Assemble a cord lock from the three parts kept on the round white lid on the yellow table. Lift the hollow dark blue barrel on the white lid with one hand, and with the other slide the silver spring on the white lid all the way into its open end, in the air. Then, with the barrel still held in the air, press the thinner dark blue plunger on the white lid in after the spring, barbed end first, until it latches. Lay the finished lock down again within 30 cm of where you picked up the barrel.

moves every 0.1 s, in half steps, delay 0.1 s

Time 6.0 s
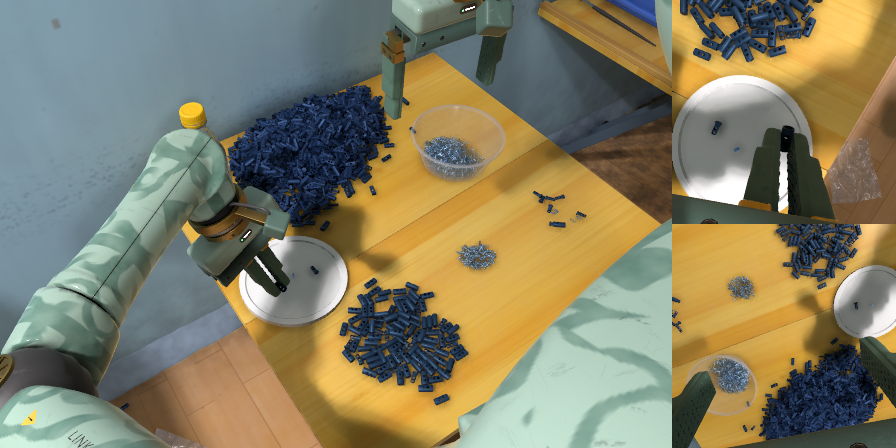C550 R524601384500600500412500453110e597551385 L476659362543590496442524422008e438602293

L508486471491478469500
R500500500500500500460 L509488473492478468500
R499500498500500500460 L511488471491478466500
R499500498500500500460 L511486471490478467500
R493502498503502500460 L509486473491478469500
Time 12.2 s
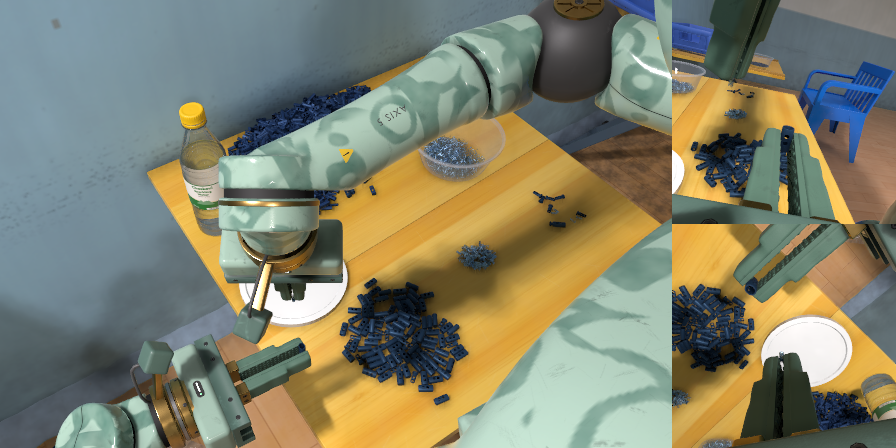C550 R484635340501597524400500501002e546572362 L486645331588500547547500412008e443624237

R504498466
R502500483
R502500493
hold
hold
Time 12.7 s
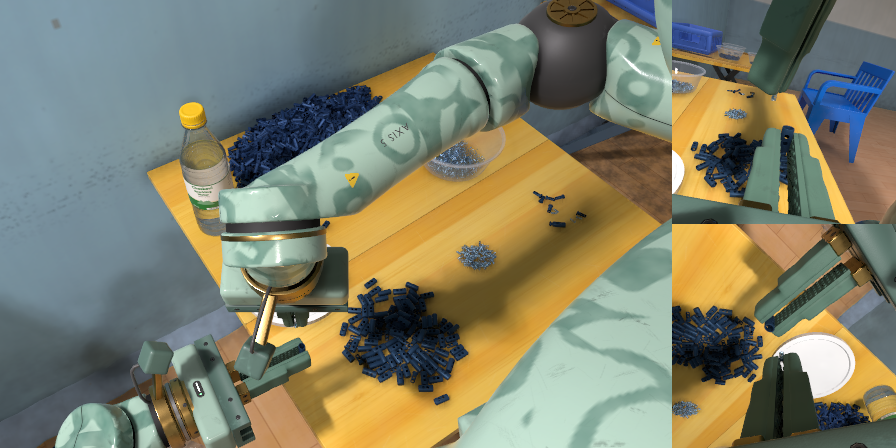C550 R484635336501597524400500501002e545572361 L486645331588500547547500412008e443623237

hold
R502502496
R502504493
R504510486
R506512482
R506512485
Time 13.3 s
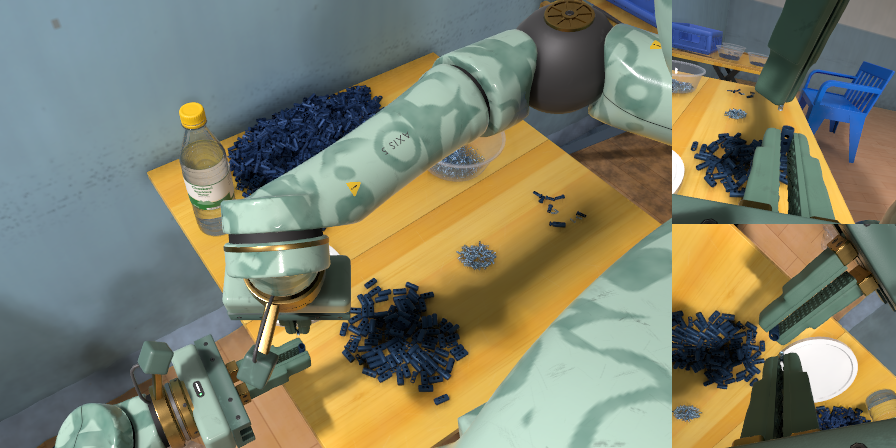C550 R485637333501597524400500501002e544574360 L486645331588500547547500412008e443623237

R504510492
R502510496
R502510499
R500508500
hold
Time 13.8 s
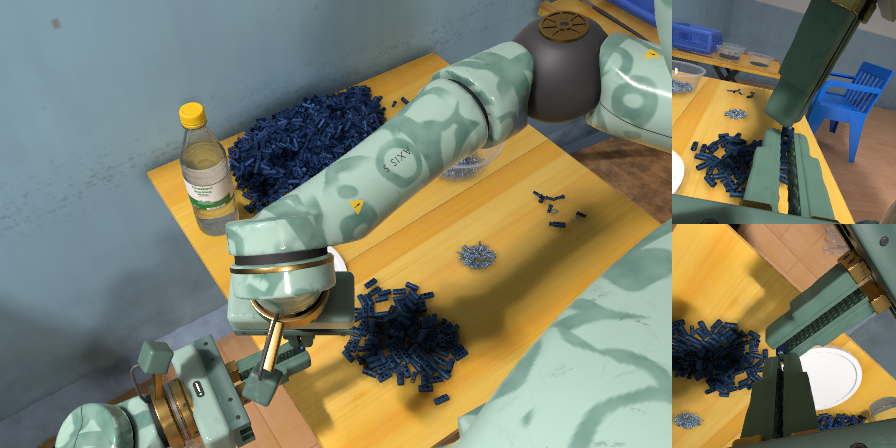C550 R485640332501597524400500501002e544576360 L486645331588500547547500412008e443623237

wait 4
R502498499
hold
R502498499
hold
hold
R500498500500500500515
hold
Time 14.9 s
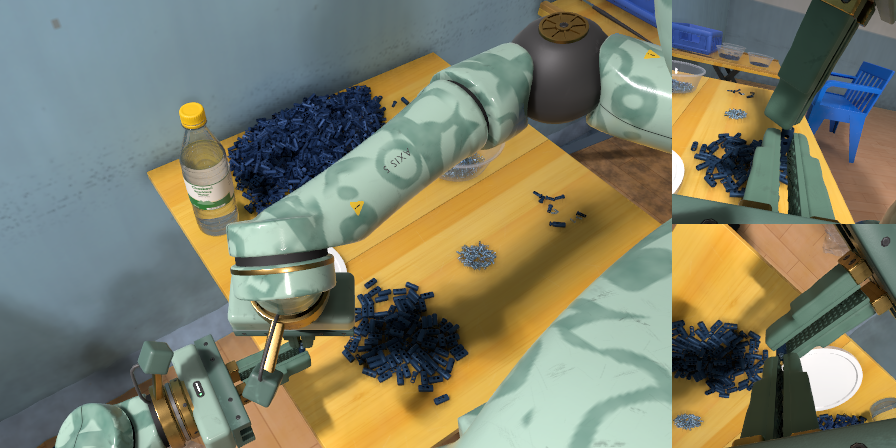C550 R485640332501597524400500501016e544575360 L486645331588500547547500412008e443623237

hold
R502500499
R502496499500500500507
R502490499
R502484506500498500500
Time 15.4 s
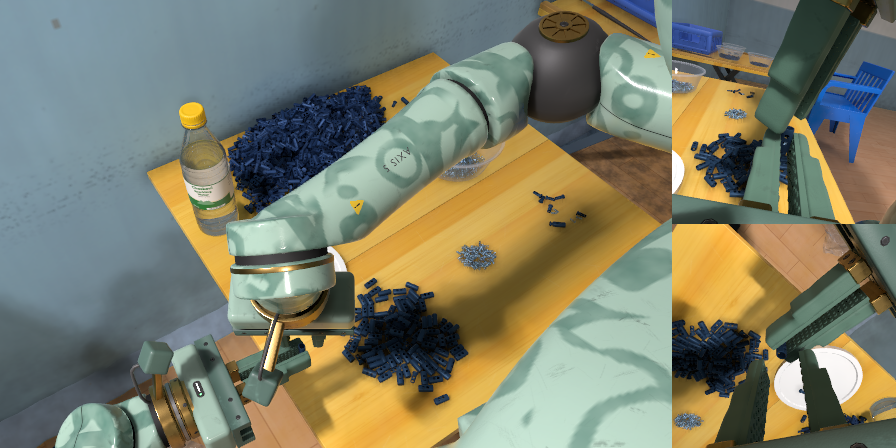C550 R486639332501597523400500501024e544575360 L486645331588500547547500412008e443623237

R502486519499494498500
R502490542494484499500
R504496566490476497500
R506510582488468497500e545512544
R507526589486466496500e547524540
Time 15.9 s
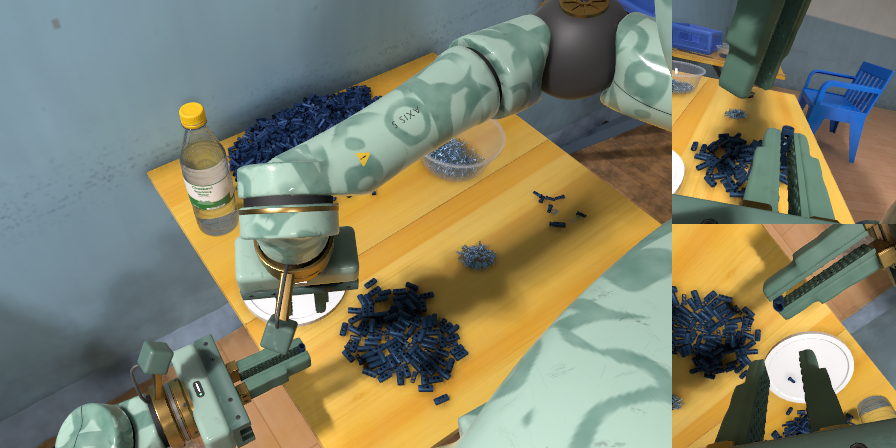C550 R486638345499599517401502484024e551574367 L486645331588500547547500412008e443624236

R509546589486466496500
R510560587488466497500 L500498500
R507570583488466497500
R506576582489468496500
R507576571490472497500
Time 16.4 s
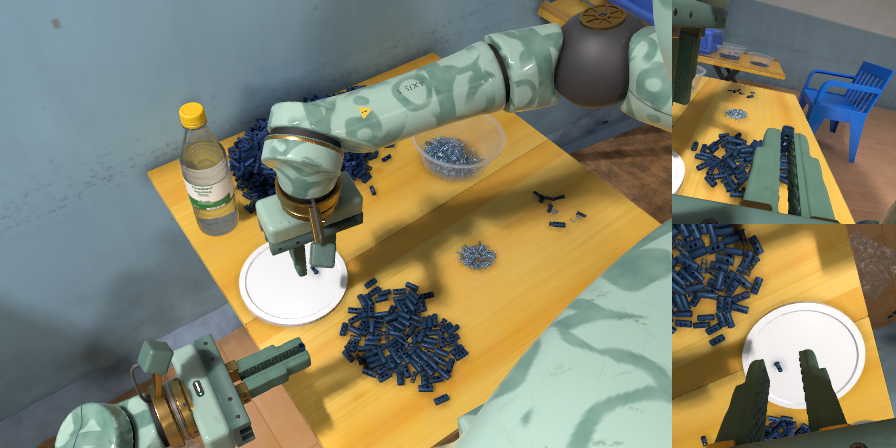C550 R488654369499600504411501455024e558584372 L485645332588500547547500412008e443624237

R506572553493480498500
R505560532496488498500
R501538512
R498518501500498500500
hold
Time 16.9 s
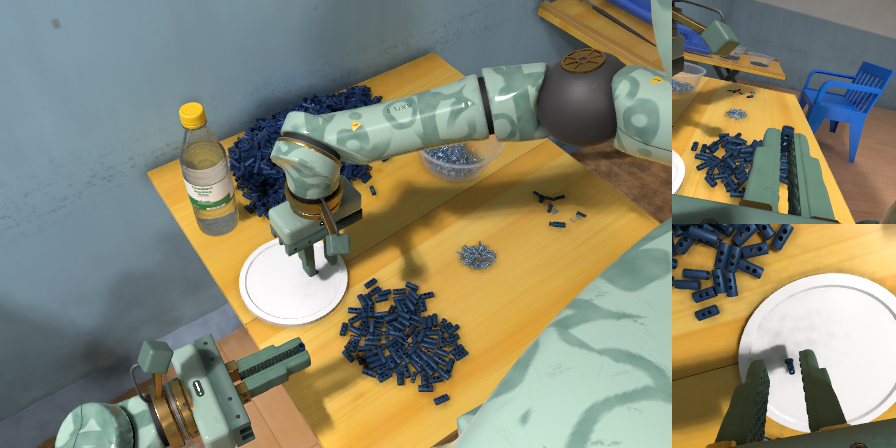C550 R488668377501600500416500445024e557591368 L485645332588500547547500412008e443624237

hold
R500498497501500502500
hold
R500498500
R500500500500500500490
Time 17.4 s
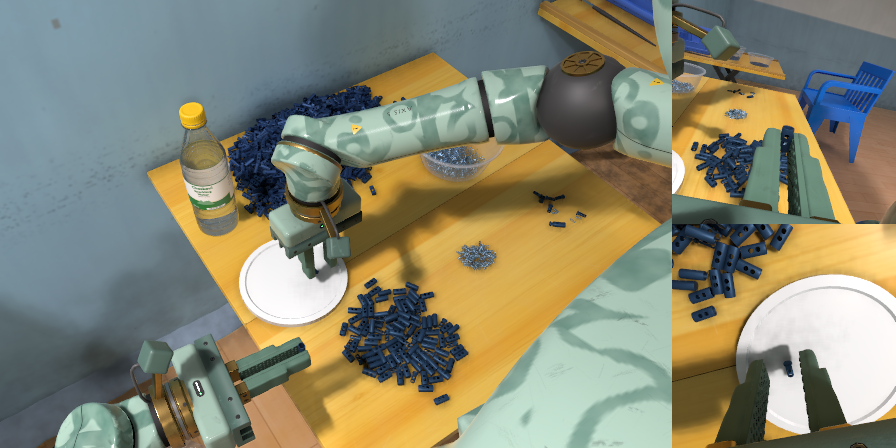C550 R488668377500600500416500445024e557591368 L485645332588500547547500412008e443624237

R500504500
R499510498
R499514498
R500516497
R502516499
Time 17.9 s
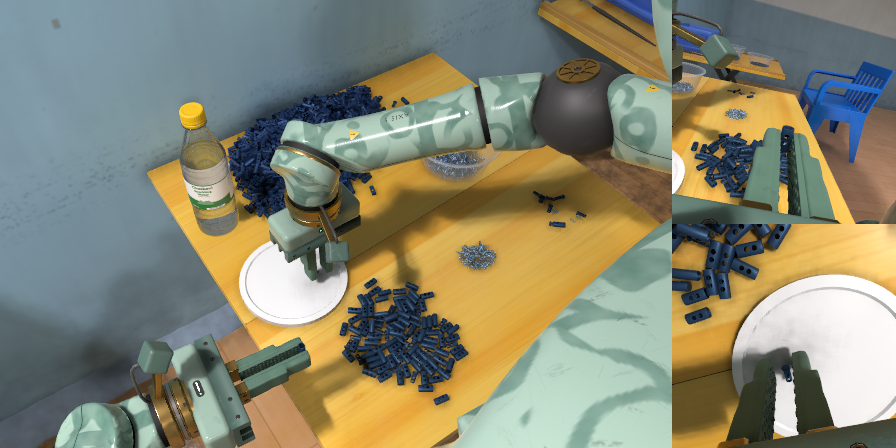C550 R488671377500600500416500445014e556593367 L485645332588500547547500412008e443624237

R500512500
R500506500
R500504500
hold
R502500499500500500486
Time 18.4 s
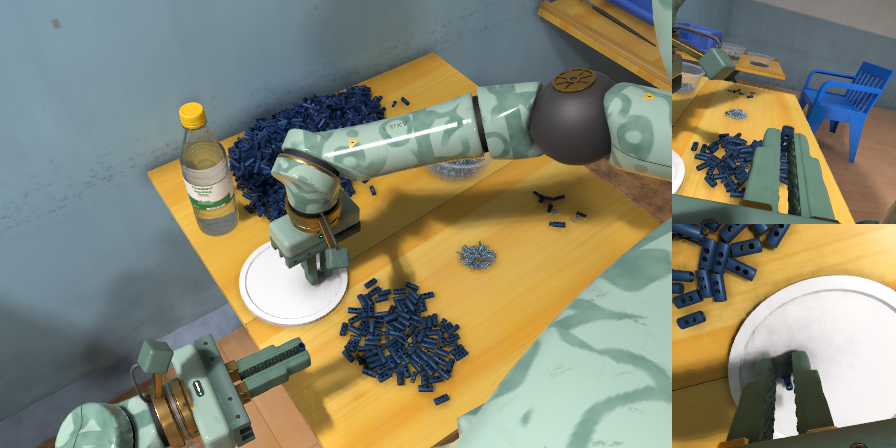C550 R488673377500600500416500445014e555594366 L485645332588500547547500412008e443624237

hold
hold
hold
R500494500
R500484500
R500468497496504501500
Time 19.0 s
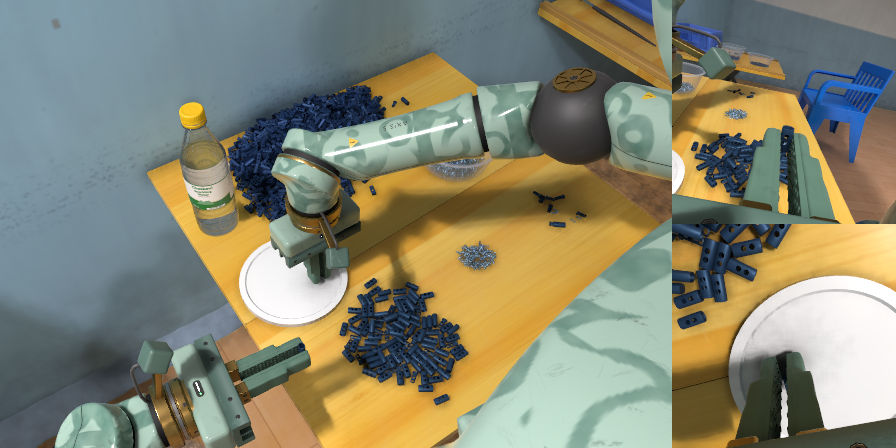C550 R488672377500600500416500445006e556594366 L485645332588500547547500412008e443624237

R498452494491508502500
R497446490485512504500
R495454481478518505500
R495466478472524507500
R494476477471526508500
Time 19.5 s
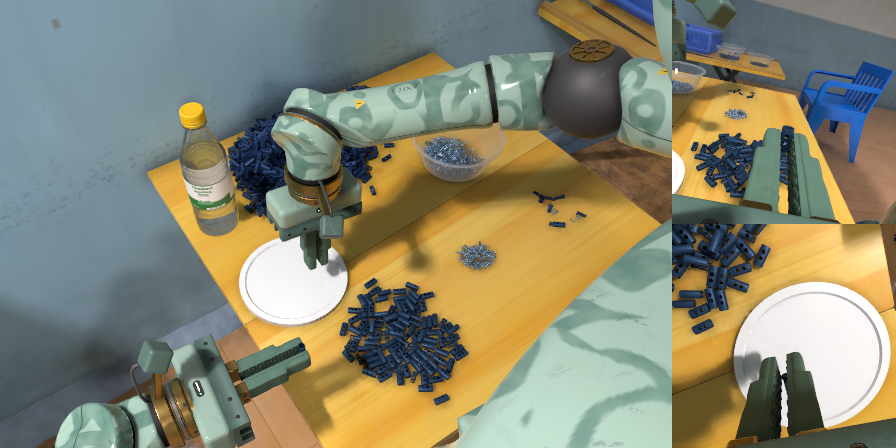C550 R487660373495599485410489458006e559589371 L485645332588500547547500412008e443624237

R494482477471526508500
R494482477471524508500
R495482478471524508500e525526506
R494482477471526508500
R494482477471526508500
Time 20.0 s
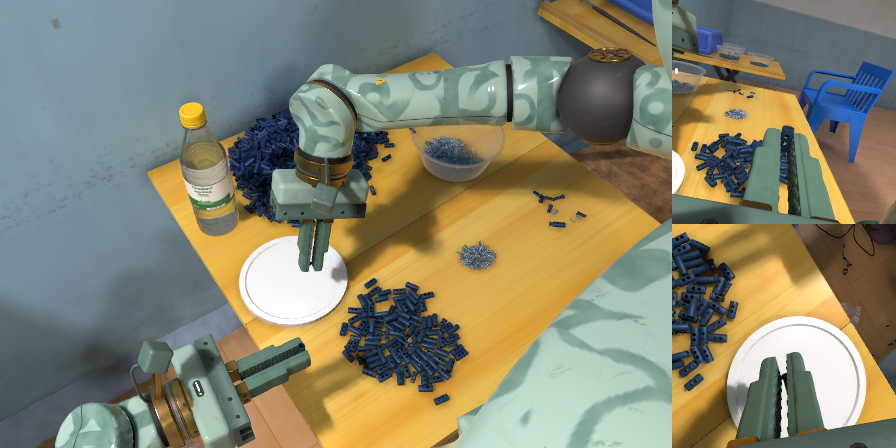C550 R485656367482590461404475486006e565595373 L485645332588500547547500412008e443624237

R494480477471524508500
R494482477471526508500
R493482475469526509500
R494482477470526511500
R494480477472524509500
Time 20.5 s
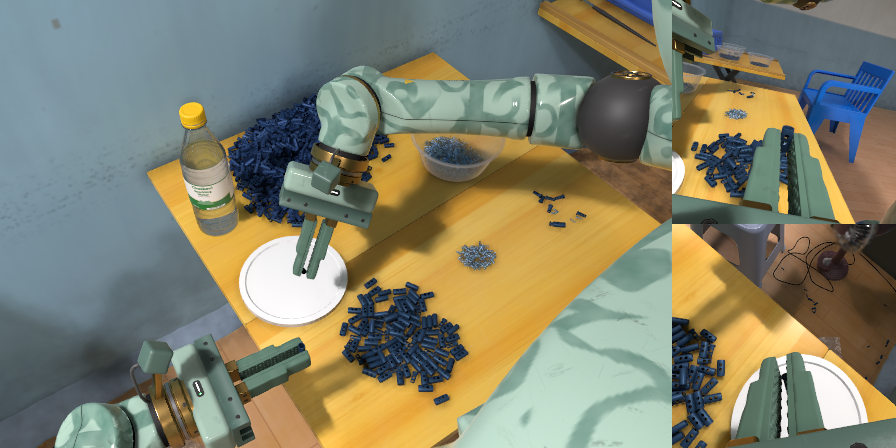C550 R484651361464575444407467516006e573603373 L485645332588500547547500412008e443624237

R494480477471524508500
R494482477471526508500
R494482477471526508500
R494480477471526508500
R493480475469526509500
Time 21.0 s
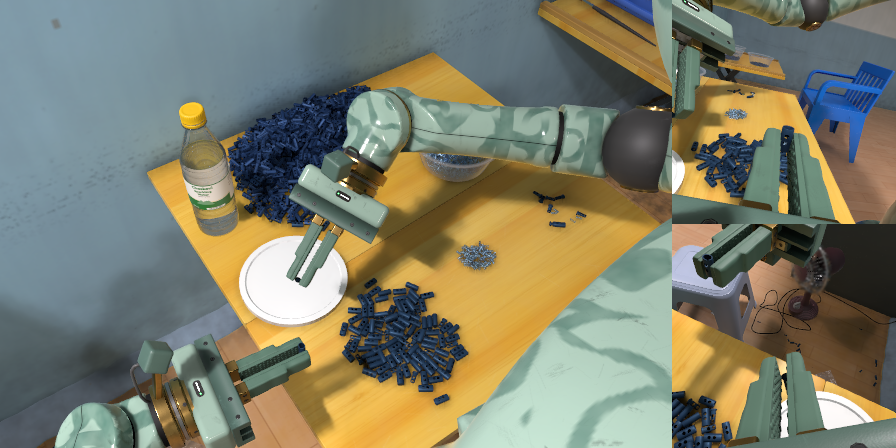C550 R482646355446556437416470546006e582613371 L485645332588500547547500412008e443624237

R494482477471526508500
R494482477471524508500
R494482477472524509500
R494482477472526509500
R495480474471526508500
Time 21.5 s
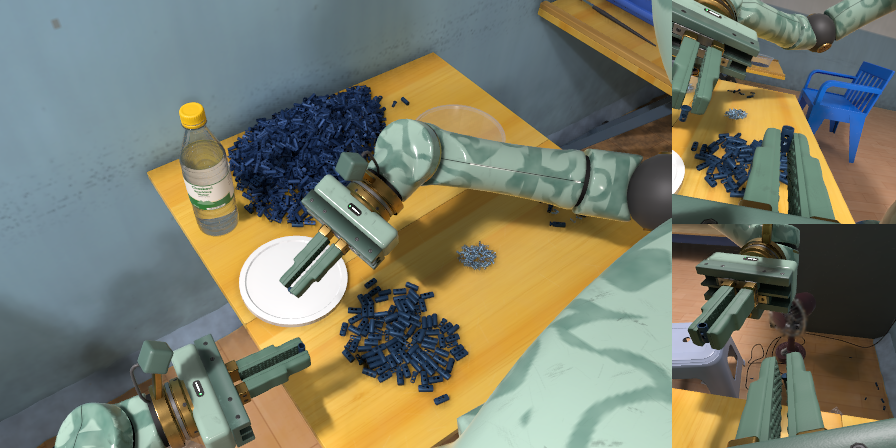C550 R480641349428534440432481571006e591624363 L485645332588500547547500412008e443624237

R493480475471526508500
R494480477471526508500
R495482478473524508500
R495486481476520509500
R496488485484514505500
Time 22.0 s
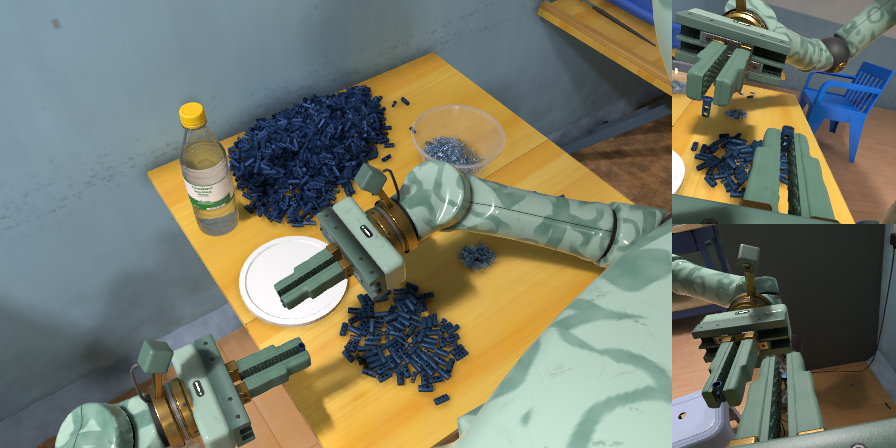C550 R479637343414514451450497587006e597635352 L485645332588500547547500412008e443624237

R498494491492508503500
R500496497497502502500
hold
hold
R502494496
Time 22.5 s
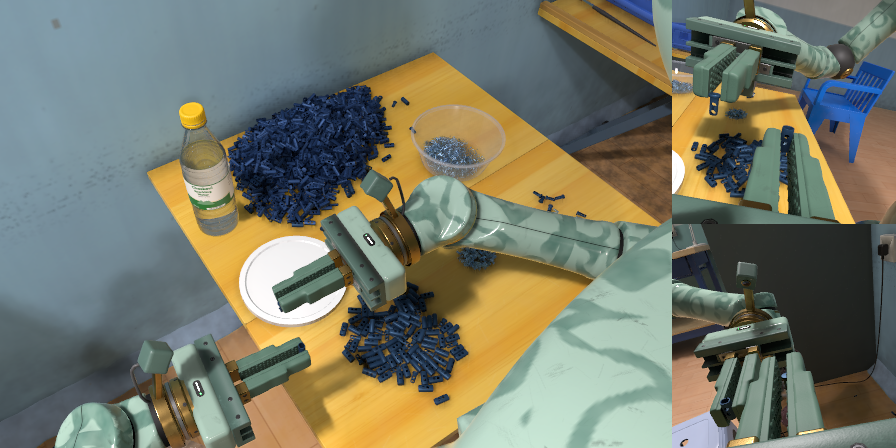C550 R479636342412511454453500588006e597636350 L485645332588500547547500412008e443624237

R504488489
R511486476503500500500
R520488464504500502500
R523492459504500502500
R522496457504500502500e524512479
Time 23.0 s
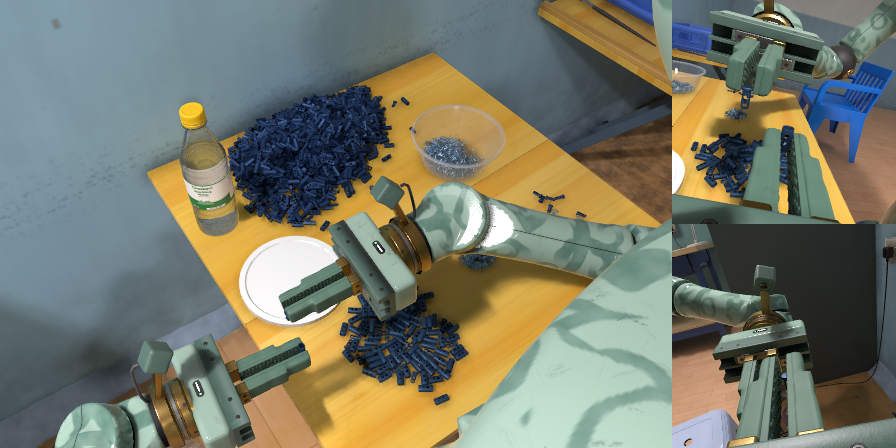C550 R482633336412511454454498589006e602637349 L485645332588500547547500412008e443624237

R517500466
R511504479
R505506491
hold
hold
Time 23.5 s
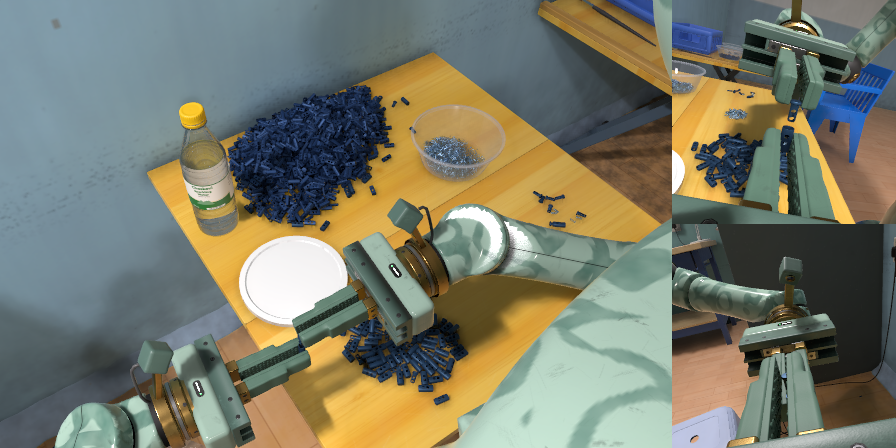C550 R485634331412511454454497588006e605639345 L485645332588500547547500412008e443624237

R500500500
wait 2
R499500498
R498502497500498503500
R499504498
R502504499
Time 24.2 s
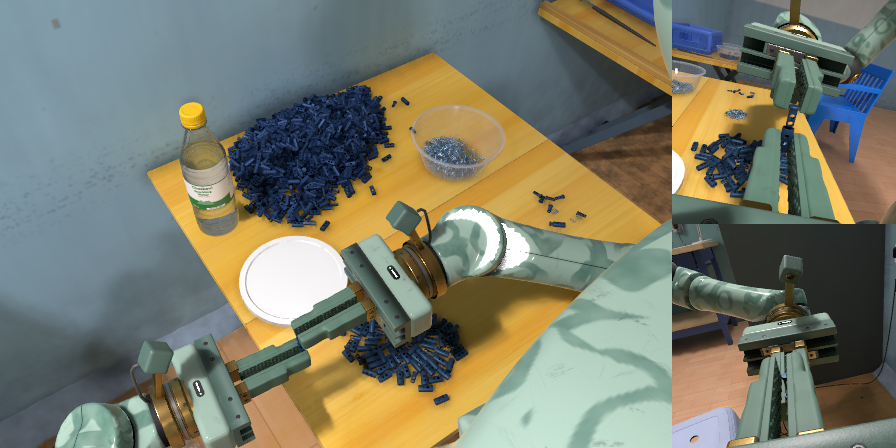C550 R484635330412510453453496588006e604639345 L485645332588500547547500412008e443624237

R503502500
R503502500
R504502502
hold
R502500499
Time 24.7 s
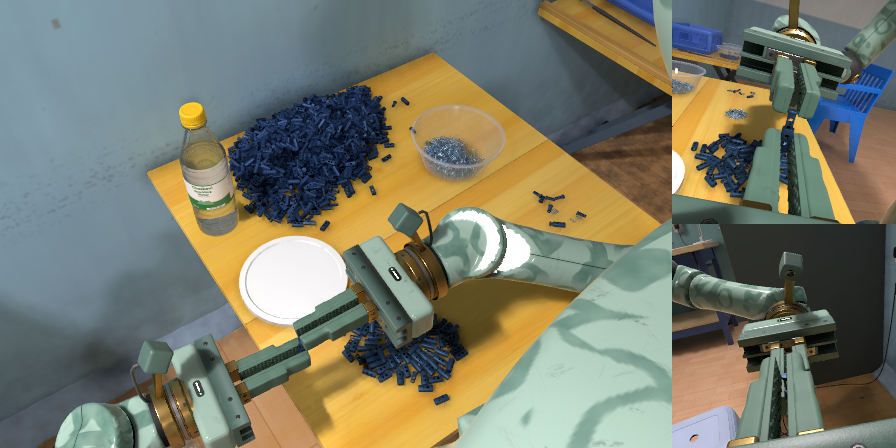C550 R485636331412510453453496588006e605639345 L486645332588500547547500412008e443624237

R499502498
R499504498
hold
R502502499
hold
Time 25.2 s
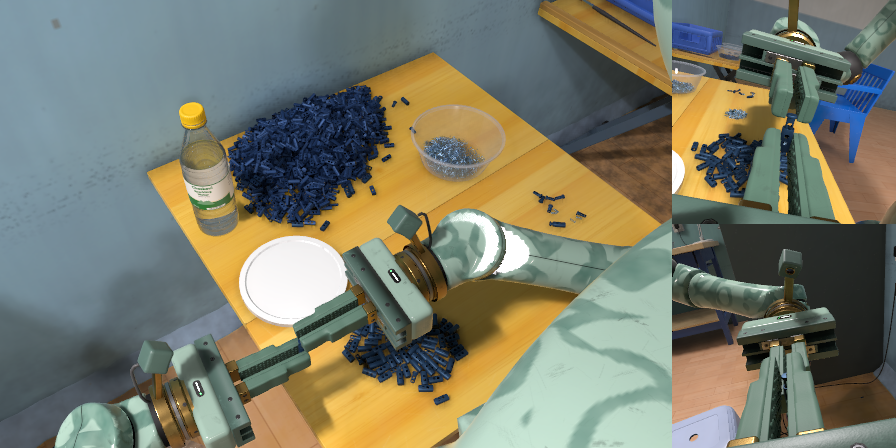C550 R485637331412510453453496588006e605639344 L485645332588500547547500412008e443624237

hold
hold
R500504500
R499508498
R500512497
R502512499
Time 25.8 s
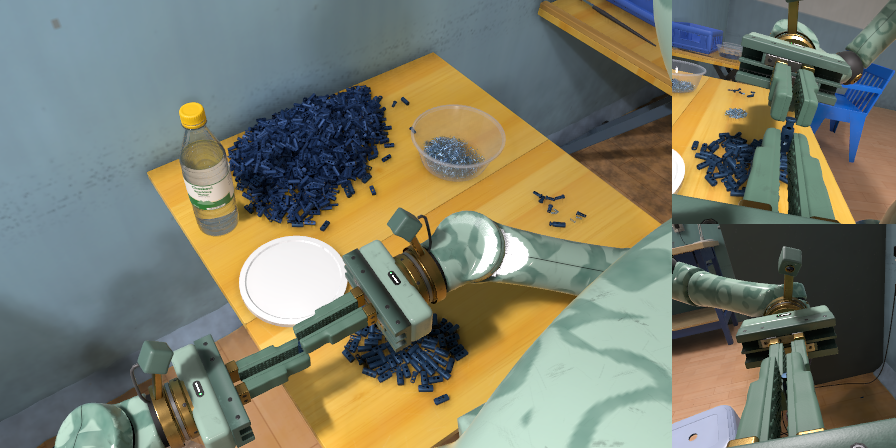C550 R485638331412510453453496588006e605640344 L485645331588501547547500412008e443623237

R502512499
R499514498
R500516497
R502518499
hold
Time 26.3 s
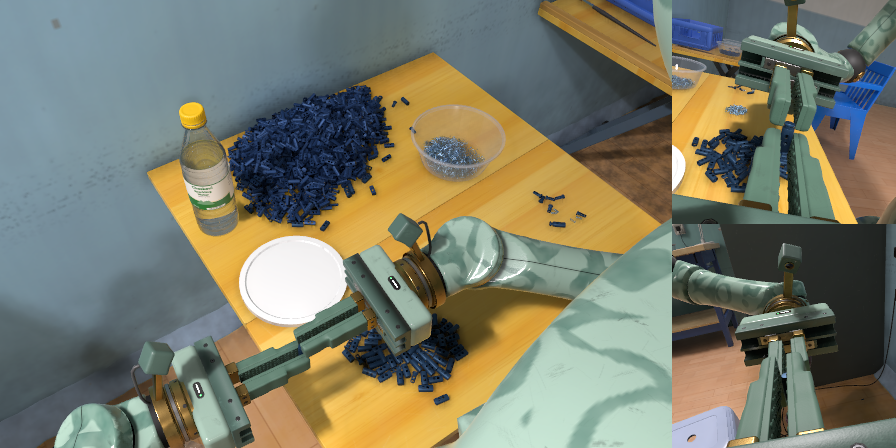C550 R485639330412508453453496588006e605640343 L485646331588502547547500412008e443623237

hold
hold
R502510499
R502504499
R500498497
R500494497
